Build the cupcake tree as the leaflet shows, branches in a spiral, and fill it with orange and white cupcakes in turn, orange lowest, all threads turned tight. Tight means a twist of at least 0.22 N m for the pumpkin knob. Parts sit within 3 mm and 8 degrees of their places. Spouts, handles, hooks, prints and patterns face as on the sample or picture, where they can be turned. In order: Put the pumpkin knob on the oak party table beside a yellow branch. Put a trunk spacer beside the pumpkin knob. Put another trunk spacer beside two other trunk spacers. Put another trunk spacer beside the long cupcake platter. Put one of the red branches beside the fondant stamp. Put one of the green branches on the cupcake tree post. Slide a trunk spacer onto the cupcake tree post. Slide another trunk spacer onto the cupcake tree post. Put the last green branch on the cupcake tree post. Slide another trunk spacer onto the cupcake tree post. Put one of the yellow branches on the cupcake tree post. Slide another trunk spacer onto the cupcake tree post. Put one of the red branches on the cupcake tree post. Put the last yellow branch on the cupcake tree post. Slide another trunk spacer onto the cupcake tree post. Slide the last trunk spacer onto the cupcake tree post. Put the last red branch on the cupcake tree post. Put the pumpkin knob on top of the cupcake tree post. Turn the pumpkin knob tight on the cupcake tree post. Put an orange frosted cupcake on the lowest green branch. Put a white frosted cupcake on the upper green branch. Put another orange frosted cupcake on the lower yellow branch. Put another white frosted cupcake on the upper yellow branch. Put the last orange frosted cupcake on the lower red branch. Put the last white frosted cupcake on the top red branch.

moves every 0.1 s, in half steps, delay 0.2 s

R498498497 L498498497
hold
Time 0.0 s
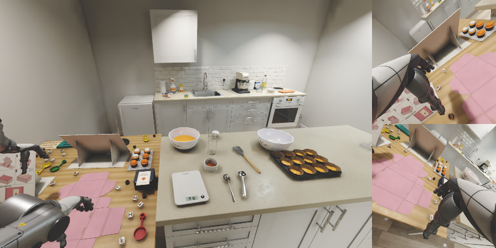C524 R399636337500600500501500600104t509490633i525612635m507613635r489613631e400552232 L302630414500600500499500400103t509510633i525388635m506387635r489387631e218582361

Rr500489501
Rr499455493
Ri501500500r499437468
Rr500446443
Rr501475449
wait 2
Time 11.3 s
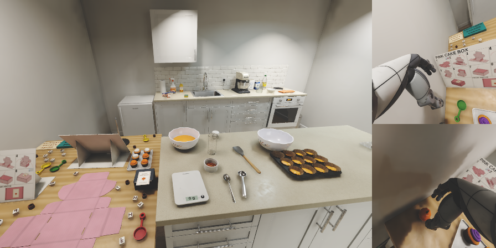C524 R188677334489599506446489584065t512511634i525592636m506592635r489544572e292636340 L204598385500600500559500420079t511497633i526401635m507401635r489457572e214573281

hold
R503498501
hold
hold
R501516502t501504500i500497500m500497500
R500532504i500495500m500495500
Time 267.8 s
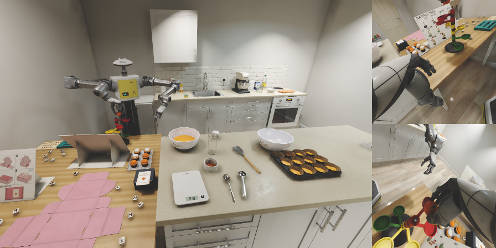C524 R350617571501600499591500541035t514523634i526574636m506573635r489547560e249555595 L423658634469595509528500596073t511494634i526405635m507405635r489457571e469587736

Rt501518496e508500497
Rt501518496
Rt501518496
R498506504t502527492i498486496m500489496
R498520504t503534489i497482495m500485495
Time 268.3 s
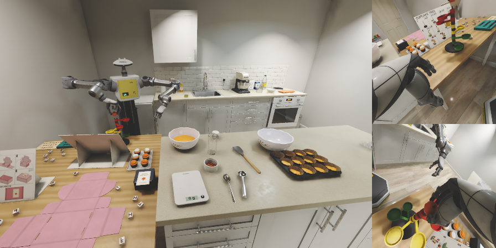C524 R342618571500600500587500549035t514523634i526574636m506573635r489547560e245556597 L423658634469595509528500596073t511494634i526405635m507405635r489457571e469587736

R499522503t503534489
R498512501t503535488i497480494m500484494
Rt503535488
R498498501t503535488
R497498499t503535489
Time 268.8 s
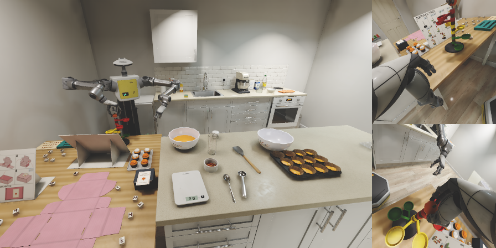C524 R342622571500600500587500549034t514524634i526574636m507573635r489547560e245557596 L423658634470595509528500596073t511494634i526405635m507405635r489457571e469587736

R499498498t503534489i497481494
R500500500t503533489
R502500503t502532490i497482495m499485495
R502500503t502531490i497483495m499486495
R502500503t502531490
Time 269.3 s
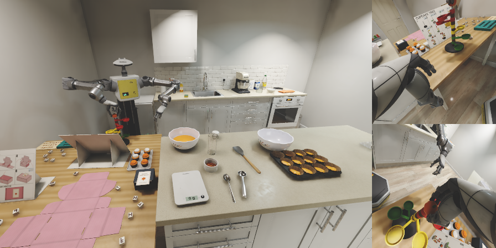C524 R342622571500600500587500549034t514523634i526574636m507573635r489547560e245558596 L423658634470595509528500596073t511494634i526405635m507405635r489457571e469587736

R500500504t502531491
R500502504t502531491
R499502506t502532490
Rt502532490
R498502504t502532490
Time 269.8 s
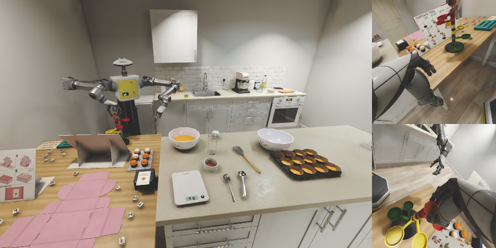C524 R343622571500600500587500549034t514523634i526574636m507573635r489547560e246558596 L423658634470595509528500596073t511494634i526405635m507405635r489457571e469587736

R495502503t503533490
R497504502t503534489
R498506501t503534489i498482495
R500508500t502533490
Rt502533490
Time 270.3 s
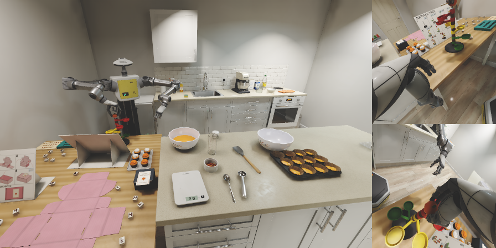C524 R342622571500600500587500549034t514523634i526574635m507572635r489547560e245558596 L423658634469595509528500596073t511494634i526405635m507405635r489457571e469587736

Rt502533490i497483495
Rt502533490
Rt502532490
R498502501t502532490
R498490501t502532490
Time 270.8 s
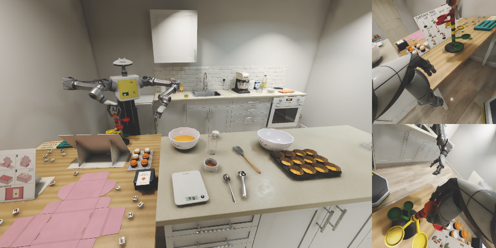C524 R342622571500600500587500549034t514523634i527574635m507572635r489547560e246558596 L423658634470595508528500596073t511494634i526405635m507405635r489457571e469587736

R498486501t502533489
R498488504t502533490
Rt502533490
Rt502533490
Rt502532490
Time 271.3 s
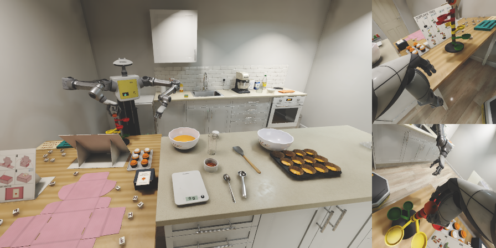C524 R342621571500600500587500549034t514523634i527574635m507572635r489547560e245557596 L423658633469595509528500596073t511494634i526405635m507405635r489457571e469587736

Rt502532490
R501498502t502532490
R502496503t502533490
Rt502533490
R500498504t502533490
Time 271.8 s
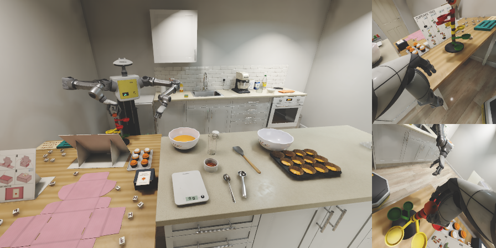C524 R342620571500600500587500549034t514523634i527574635m507572635r489547560e245557596 L423658634470595509528500596073t511494634i526405635m507405635r489457571e469587736

Rt502532490
Rt502532490
Rt502532490
R502502503t502533490
R504506507t502533490
Rt502533490
R498502501t502532490
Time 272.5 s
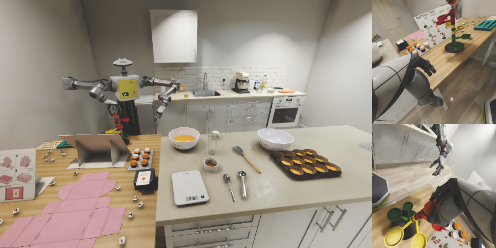C524 R343621571500600500587500549034t514523634i527574635m507572635r489547560e246557596 L423658634470595509528500596073t511494634i526405635m507405635r489457571e469587736

Rt502532490
R497498499t502532490
R499498498t503533490
Rt503533490
R503498501t503533490
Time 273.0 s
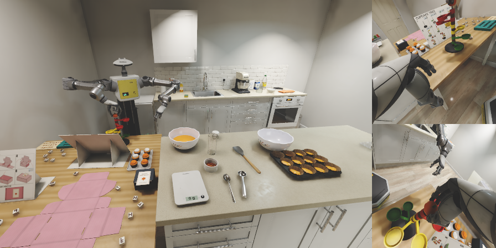C524 R343622571500600500587500549034t514523634i527574635m507572635r489547560e246558596 L423658634470595509528500596073t511494634i526405635m507405635r489457571e469587736

R504498502t502532490
Rt502532490
R502498506t503532490
Rt503533490
R499500506t503533490
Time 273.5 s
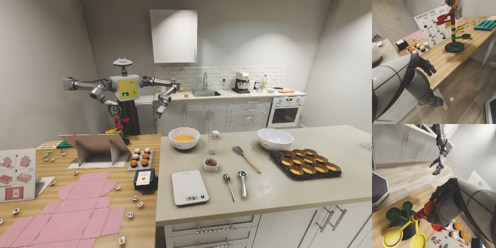C524 R344622571500600500587500549034t514523634i527574635m507572635r489547560e247558596 L423658634470595509528500596073t511494634i526405635m507405635r489457571e469587736

R497500507t503533490
R496500505t503532490
R495500503t503532490
R494500502t503532490
R496500500t503533490
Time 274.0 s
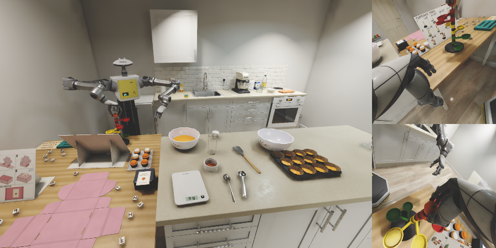C524 R344622572500600500587500549034t514523634i527574635m507572635r489547560e246558596 L423658634470595509528500596073t511494634i526405635m507405635r489457571e469587736

R499500498t503533490
R501500497t503533490
Rt503532490
R502500499t503532490
R504500502t503532490
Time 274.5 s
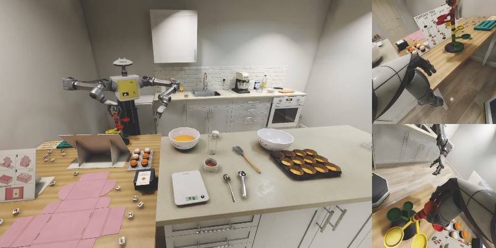C524 R343622571500600500587500549034t514523634i527574635m507572635r489547560e246558596 L423658634470595509528500596073t511494634i526405635m507405635r489457571e469587736

R502500506t503532490
R500502507t503532490
Rt503532490
Rt503532490
Rt503532490
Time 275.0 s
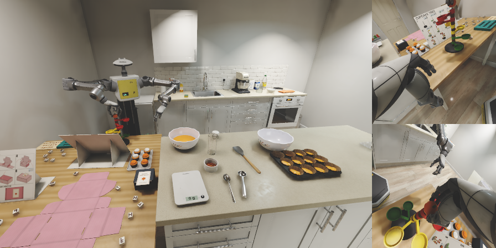C524 R343623571500600500587500549034t514523634i527574635m507572635r489547560e246559596 L423658634470595509528500596073t511494634i526405635m507405635r489457571e469587736

Rt503532490
R500498504t502530492i497484496m500488496 L498492501t500501500i500498500m500498500
R500502504t502525494i497486497m500490497 L491464489501498502500t499504499i500494500m500494500
R502504503500504500500t501523495i497488497m500492498e506498498 L483436473502496506500t499506499i500493500m500493500e498470471
R501502502500528500500t501521495i498489497m500493498e490486506 L468428449504492514500t499505500
R498500501500556500500t501520496i498491498m500494498 L455434427504488521500
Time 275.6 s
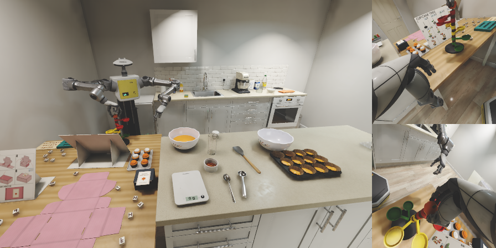C524 R343623571500600500587500549034t514522634i526573636m507572635r489547560e246559596 L422654632469595509527500596076t511495634i526403635m507403635r489457571e469586735

R498500501499568498500t501519496 L446446416505484526500
R498500501499568498500t501518497m500494498 L443456411504482528500
R498498501499568498500t501517497i498491498 L440468410503480531500
R498500501499568498500t501516497 L438476411502480532500e466522422
R498500501499568498500t501516497 L436480411499480532500
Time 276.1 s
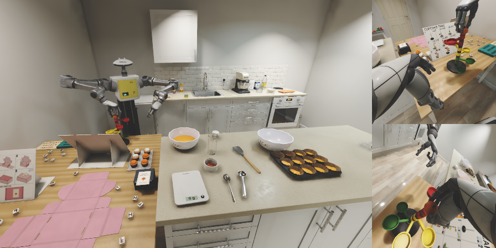C524 R343624571499600500600501503035t514522634i526574636m507573636r489547560e239553600 L409638612450586508515500599086t510501634i526398635m507398635r489457571e465584717

R498498501499564498500t501516497m500494498 L431484411499478532500
R499498503499540498500t501516497 L428490413498480530500
R499498503499514498500t501516497 L427494416497482528500e450530433
Rt501516497 L434498431495484522500
Rt501515497 L446500449497488514500
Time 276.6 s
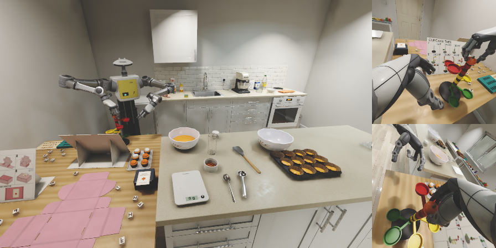C524 R343624571499600500587501450035t514522634i526574636m507573636r489547560e236554601 L389632587426567499498499600086t510500634i526398635m507398635r489457571e454591698

Rt501515497i499491498 L468500473497494507500
Rt501515497
Rt501515497
Rt501515497
Rt501511498i498493498m500495498 L497500502t500499500i500503500m500502500
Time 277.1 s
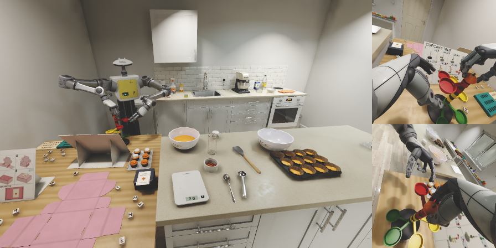C524 R343624571500600500586500449035t514522634i526574636m507573636r489547560e235554601 L376632575419558492490500599086t510500634i526398635m507398635r489457571e445594688

Rt500504499i499498499m500498499 L476502499t501495500i500506500m500506500
Rt500499500i500501500m500501500 L453502497t501492500i500509500m500509500
L443502496t502490500i500510500m500511500
R499498503501496502500t500499500i500501500m500501500 L446502497t502490500i500511500m500511500e477500475
R502498503504474509500m500501500 L468500499t502489500i500511500m500511500
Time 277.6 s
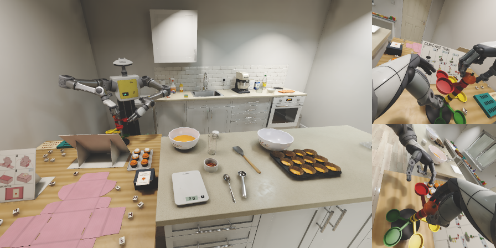C524 R343624571500600500586500449037t514521634i526575636m507574636r489547560e235554602 L372633574419558492490500599076t511496634i526403635m507403635r489457571e444594686

R505498504507450519500t500497500i500502500m500503500 Lt502490500i500511500m500511500
R509498506506428527500t499495500i500507499m500509499r500499503 Lt502490500i500505500m500505500
R509498511504414533500t499495500i499509499m500510499r500497506e583484473 Lt500501500i500499500m499500500
R509496513499406536500t500498500i499506499m500506499r500497507e591494472 Lt500496500i499500500m500501500r500500499
R507496515492400539500t500501500i500501500r500498507e594500476 Lt500492499i499504500m500505499r500500497
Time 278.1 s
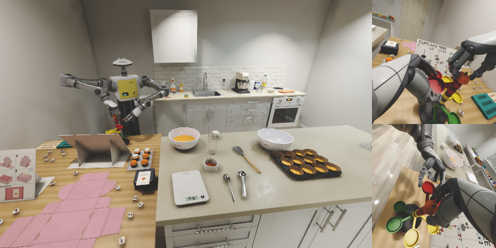C524 R343625570486599501597514482044t513518634i526579636m507578636r489547561e243550599 L364633573419558492490500599051t513485634i526418635m507417636r489457571e441595683

R502500515487396532500r500499505e582504480 Lt501489499i499506500
R499498513487394520500m499499500e559504488 L499496506t500489498r500500497
R493498512490390511500t500501500i500499500r500500502e535510492 Lt501487498i499507499m500507498r500500497
R489498509494388506500e522514493 Lt501487499r500500497
R489498505497390502500e513514494 Lt500488499m500508498r500500497
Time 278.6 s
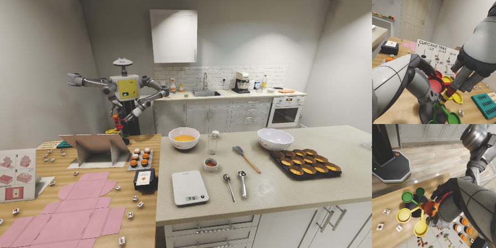C524 R343624572471591470565542563051t513517634i526584635m507584635r489543570e262549594 L364633573419557492490500599050t513484634i526418636m507417636r489457568e441595683

R489498502498390501500e507514496 Lt500488498r500499497
R490498499498388501500e507512496 Lt501487498r500499497
R490500499499388503500e502512496 Lt500487498
R491498497499390503500e498514497 Lt500488498r500499498
R492498495500390500500e496512498 Lt500488498
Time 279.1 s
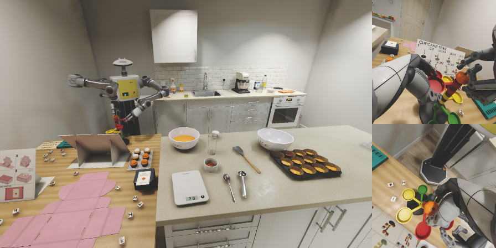C524 R342624572513589457477545586050t513518634i526584635m506584635r489543571e263552593 L364633573419557491490500599049t513484634i526419635m507417635r489456563e441595683

R495498496500402500500e494508499 Lt500488498r500499499
R498498497498422501500 Lt500487499r500498499
R500498500498452501500 Lt500487499
R499498503500482500500 Lt500487499
Lt500487498
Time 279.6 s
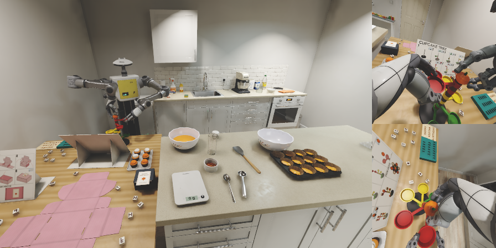C524 R342624572542589485416545532050t513518634i526584635m506584635r489543571e260554593 L364633573419557491490500599049t513484634i526419635m507417635r489454561e441595683

Lt500487498
R501498502498500501500 Lt500487498
Lt500488498
Rt500503500i500497500m500498500 Lt500488498
Rt501506500i500494500m500494500 Lt500488498
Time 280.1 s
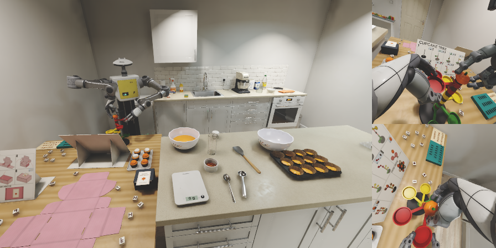C524 R341624572543590488414544524050t513518634i526584635m506584635r489543571e260554593 L364633573419557491490500599049t513483634i526419635m507417635r489453560e441595683

Rt501509500i500491500m500491500 Lt500487498
Rt502510500i500490500m500490500 Lt500487499
Rt501504500i500495500m500495500 Lt500488499
Rt500502499i499499499m500500499 Lt500488499
Rt500507498i499498499m500498499r500500499 Lt500487498
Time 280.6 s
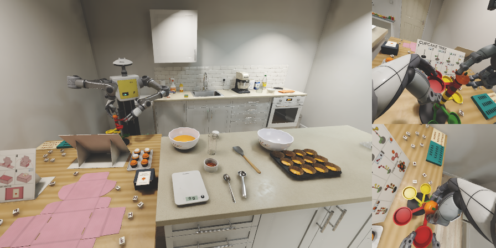C524 R341624571543590488414544524036t514524635i526576636m506576635r489543571e260554593 L364633573419557491490500599049t513484634i526419635m507417635r489453560e441595683

Rt501512497i499495499m500495498r500500497 Lt500487498
Rt501513497i499494499m500494498 Lt500487498
Rt501513497i499493498m500493498r500500497 Lt500488498
Rt501513497r500500497 Lt500488498
Rt501512498i499493499r500500497 Lt500488498
R500498504500508500500t501513498r500500497 Lt500488499i499503500
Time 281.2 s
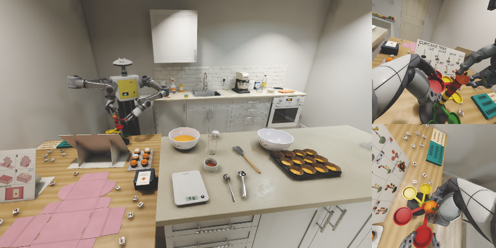C524 R342624571543590488414544524034t514525634i526575635m507576635r489543568e260554593 L364633573419557491490500599048t513483634i526420635m507417635r489453560e441595683

R502500506500534500500t501513498r500501497 Lt499488499
R503502508500562500500t501513497r500501497e513498499 Lt499488499
R505504511500588500500t501513497r500501497e518496498 Lt499488498
R508506509500604500500t501513497e519500497 Lt499488498i499504499
R510504508500610500500t501514497r500501498e518498498 Lt499488498
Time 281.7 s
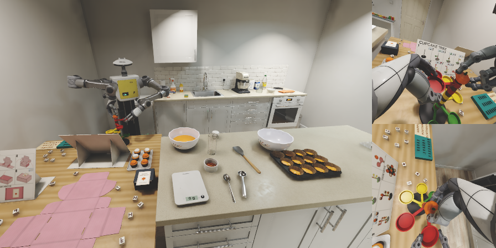C524 R341624572539589478423545545034t514525634i526574636m507575635r489544563e261553593 L364633573419557491490500599048t513484634i526420635m507417635r489453560e441595683

R510504505502612499500t501514498i499495499m500495499e518498498 Lt499488498
R511504502502614499500t501514498r500502499e513498499 Lt499488499i499503500m500508498
R510504501500614500500t501514497e509498499 Lt499488499
R509504499500610500500t501514497e507496500 Lt499488499
R507504496502610499500t501514497e503496501 Lt499488498
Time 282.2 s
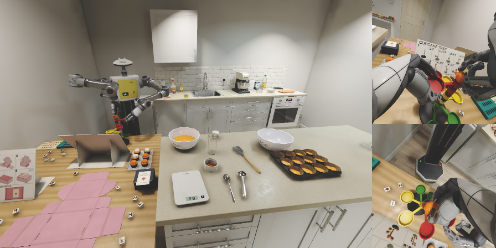C524 R342624572501589455499545589034t514524634i526574636m507575635r489546560e264551593 L364633573419557491490500599048t513483634i526421635m507417635r489453560e441595683

R506504494501612497500t500514497e497494502 Lt499488498
R505504492499612498500t500514497e497492502 Lt499488498
R502504492500612500500t500514497e495492503 Lt499488498
R499504491499612498500t500513497 Lt499488498
R497504492499612498500t500513497 Lt499488498
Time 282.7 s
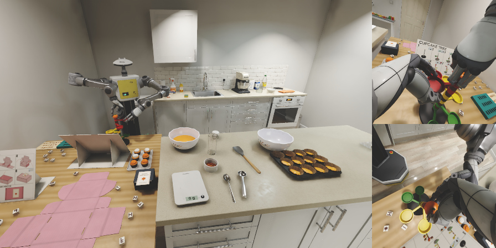C524 R343624572461589477577545545034t514525634i526574636m507575635r489547560e263548594 L364633573419557491490500599048t513483634i526421635m507417635r489453560e441595683

R495504492499612498500t500513497e493488504 Lt499488498
R493504493500612500500t500513497e494484506 Lt499488498
R491504497500612500500t500513497e496488505 Lt499488498
R489504498498612501500t500513497e496490505 Lt498488498
R487504499498612501500t500513497e500490504 Lt498488498
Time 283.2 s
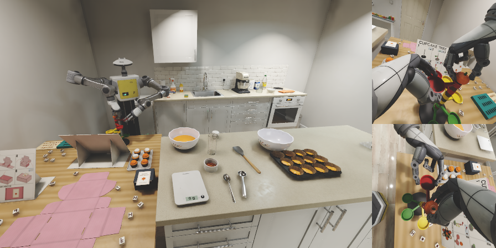C524 R343625571464589527571545447034t514525634i526574636m507575635r489547560e261544595 L364633573419557491490500599048t513483634i526421635m507417635r489453560e441595683

R488504500498610501500t500513497e504490502 Lt498488498
R488504503498612501500t500513497e508490502 Lt498488499
R487504506500612500500t500513497e511490502 Lt498488499
R489502509501612502500t500513497e515490502 Lt498488499
R490502511499612503500t500513497e523490499 Lt498487498
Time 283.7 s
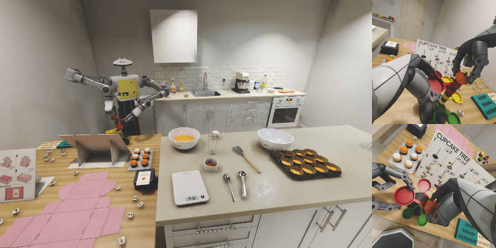C524 R342625570507589544488545411034t514525634i526575636m507575635r489547560e259541597 L364633573419557491490500599048t513484634i526421635m507417635r489453560e441595683

R493502512499606503500t500513497e525490498 Lt498488498
R495502510501588502500t500513497e523492499 Lt498488498
R497502509501564502500t500513497 Lt498488498
R500502507501534502500t500513497 Lt498488498
Rt500513497 Lt498488498
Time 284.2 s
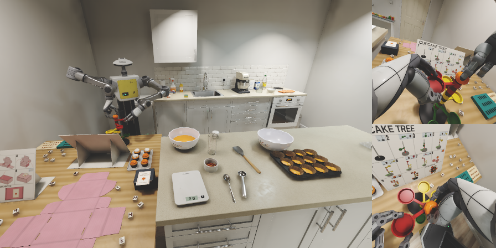C524 R341625571540589521422545457034t514525634i526574636m507575635r489547560e262537598 L364633573419557491490500599048t513483634i526421635m507417635r489453560e441595683

R500502504t500513497 Lt498488498
Rt500513497i500494498 Lt498488498
Rt500509499i500496499m500496499 Lt498488498
R500500504t500502500i500499500m500499500 Lt498488499
Rt500499500i499501500m500501500 Lt498488499
R502498503 Lt497488499
R502496503500490500500t500499500i500501500m500501500 Lt497487498
R504498502500466500500i500501500m500501500 Lt497487498
R504498500500438500500t499496500i500504500m500504500 Lt497488498
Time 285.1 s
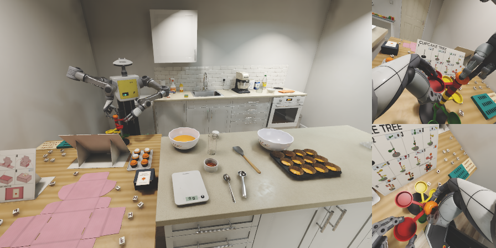C524 R341625571541589518418545465037t514523634i526575635m507576635r489547560e263537598 L364633573419557491490500599048t513484634i526421635m507417635r489453560e441595683

R505498497500412500500t499494500i500509500m500508500r500498504e495512496 L499498506500496500500t497488498
R508498497499396498500t499496500m500506500r500499505 L498498508500494500500t497488498
R509498499499390498500i500504500r500499506 L499500510500494500500t497488498
R510498501499390498500r500499506e498514494 L499498510500494500500t497488498
R511498502499390498500i500499500r500499505e503512493 Lt497488499m501509498
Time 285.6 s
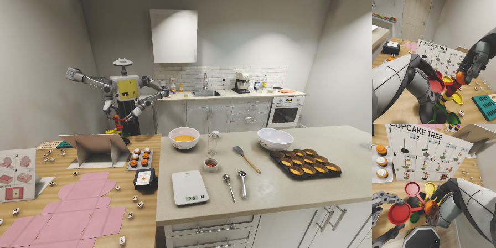C524 R342625571522589540456545422049t513518634i526584636m507583635r489545563e260539598 L364633573419558489487500599048t513483634i526421635m507417635r489453560e441597684

R512496507499390498500r500498504e505516492 Lt497488499
R510498508499390498500e507518493 Lt497488499
R508498509499390498500e512518492 Lt497488498
R506498510500388500500e513518491 Lt497488498
R505498511500388500500e515518490 Lt497488498
